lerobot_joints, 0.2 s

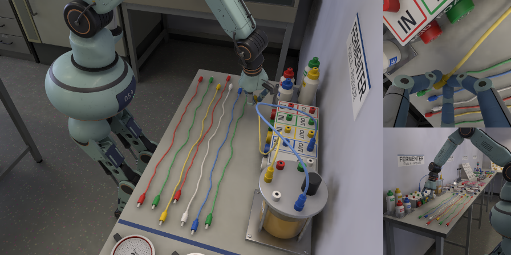R joints 1 39 97 27 33 131, 544 49 76, 12 25 -96, -89 -41 -22, 6, tips 0 -17 146, 5 5 142, -7 6 144. Torso joints 289. Base. Camera 602 -827 756, -23 69 -69, 95 31 -1
{"j1.pos": 1.3, "j2.pos": 38.8, "j3.pos": 96.8, "j4.pos": 27.1, "j5.pos": 33.5, "j6.pos": 130.7, "grip.pos": 4, "thumb_x.pos": 0.0, "thumb_y.pos": -17.0, "thumb_z.pos": 145.8, "index_x.pos": 4.7, "index_y.pos": 5.4, "index_z.pos": 142.2, "middle_x.pos": -6.8, "middle_y.pos": 5.9, "middle_z.pos": 143.7, "t1.pos": 288.7, "forward.pos": 0.0, "left.pos": 0.0, "turn_left.pos": 0.0}

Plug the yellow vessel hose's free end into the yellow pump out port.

{"j1.pos": 0.4, "j2.pos": 34.9, "j3.pos": 100.8, "j4.pos": 23.7, "j5.pos": 26.7, "j6.pos": 127.9, "grip.pos": 5, "thumb_x.pos": 0.0, "thumb_y.pos": 5.2, "thumb_z.pos": 133.8, "index_x.pos": -12.4, "index_y.pos": -6.6, "index_z.pos": 128.1, "middle_x.pos": 14.0, "middle_y.pos": -8.3, "middle_z.pos": 127.4, "t1.pos": 288.7, "forward.pos": 0.2, "left.pos": 0.0, "turn_left.pos": 0.0}
